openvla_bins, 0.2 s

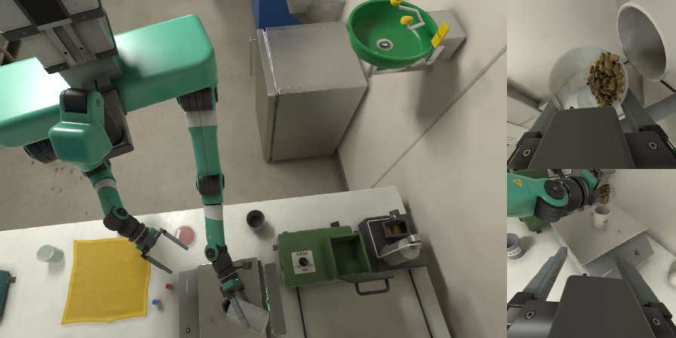R -264 311 1016, 75 61 25, -51 78 -37, 80. L -11 484 939, 48 83 -27, 30 13 94, 71. Base. Camera 1273, 0 -43 -90

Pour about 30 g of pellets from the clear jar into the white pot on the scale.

128 128 128 128 128 128 255 128 128 128 128 128 128 212 128 128 128
